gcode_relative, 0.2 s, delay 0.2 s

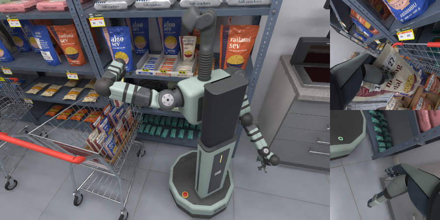R -214 -354 447, -19 -13 -97, 94 -30 -15, 81, tips 13 -10 103, 18 89 104, 3 90 105, -11 90 102. L 522 396 953, 14 6 -99, -88 -45 -16, 6, tips 13 -29 105, 18 -47 105, 3 -48 105, -11 -43 103. Base. Camera -583 460 1631, 70 -26 -67, -41 -91 -8

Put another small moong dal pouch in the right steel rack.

T2 G91 G1 X-0.3 Y-41.1 Z23.7 A0.6 B-0.8 C-6.6 S0.0
